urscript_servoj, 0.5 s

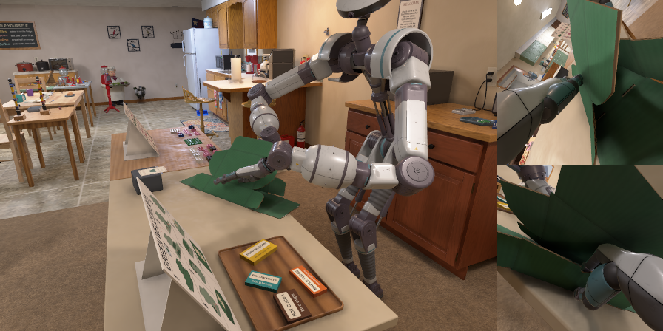R joints 79 45 -95 116 -11 -57 90, 661 -44 24, 39 13 -91, 88 25 41, 0, tips 21 45 151, 34 59 153, 6 65 154. L joints 46 35 -31 101 50 -53 -39, 741 145 29, 38 4 -92, -44 89 -15, 36, tips 73 -126 91, 37 -177 120, 7 -190 126. Torso joints 475. Base. Camera 1126 1207 586, -35 -87 -35, -93 38 -2
servoj([1.3715, 0.7882, -1.6580, 2.0232, -0.1846, -0.9902, 1.5704]) # right
rq_move(255) # right
set_thumb([0.021, 0.045, 0.151]) # right
set_index([0.034, 0.059, 0.153]) # right
set_middle([0.006, 0.065, 0.154]) # right
servoj([0.8063, 0.6028, -0.5462, 1.7673, 0.8718, -0.9274, -0.6737]) # left
rq_move(177) # left
set_thumb([0.073, -0.126, 0.091]) # left
set_index([0.037, -0.177, 0.120]) # left
set_middle([0.007, -0.190, 0.126]) # left
set_torso([0.475])
set_base([0.000, 0.000, 0.0000])

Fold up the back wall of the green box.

servoj([1.3599, 0.7745, -1.6605, 1.9916, -0.2078, -0.9824, 1.5790]) # right
set_thumb([0.025, 0.070, 0.142]) # right
set_index([0.029, 0.045, 0.146]) # right
set_middle([0.007, 0.055, 0.149]) # right
servoj([0.8371, 0.6001, -0.5574, 1.7319, 0.9121, -0.9446, -0.7064]) # left
set_thumb([0.071, -0.126, 0.094]) # left
set_torso([0.474])
